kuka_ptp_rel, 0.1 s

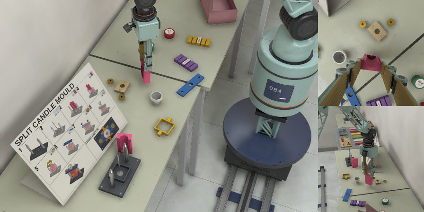R joints 56 27 113 0 40 -5, 406 -557 144, 0 0 -100, -77 -64 0, 54. Torso joints 25. Base. Camera 1635 -8 1419, -61 -24 -76, -37 93 0

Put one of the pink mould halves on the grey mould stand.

PTP_REL {A1 -0.88, A2 0.18, A3 -1.62, A4 0.27, A5 1.77, A6 -3.34}
GRIP(46.1)
